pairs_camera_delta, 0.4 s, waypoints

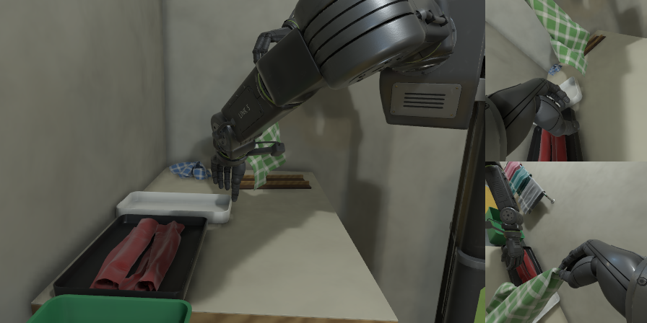R 56 -238 875, -33 94 3, -77 -26 -59, 0, tips 13 38 102, 18 47 105, 4 46 104, -11 42 103, -24 44 92. L -20 62 751, -5 92 40, 15 40 -90, 37, tips 12 -15 104, 17 -64 105, 3 -64 105, -11 -65 102, -23 -66 92. Base. Camera 373, 2 -97 -24

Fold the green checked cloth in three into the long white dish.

R: position x=+12 y=+26 z=-50 rotation rx=+2.4 ry=-9.7 rz=-5.5 thumb thumb_x=+1 thumb_y=+12 thumb_z=-6 index index_x=-1 index_y=-10 index_z=-4 middle middle_x=+0 middle_y=-3 middle_z=-1 ring ring_x=+0 ring_y=+0 ring_z=+0 little little_x=+0 little_y=+0 little_z=+0 | L: position x=-8 y=+4 z=-31 rotation rx=+0.0 ry=+4.1 rz=+0.8 grip=-1 thumb thumb_x=+0 thumb_y=+0 thumb_z=+0 middle middle_x=+0 middle_y=+0 middle_z=+0 ring ring_x=+0 ring_y=+0 ring_z=+0 little little_x=+0 little_y=+0 little_z=+0 | base forward=+0 left=+0 turn_left=+0.0
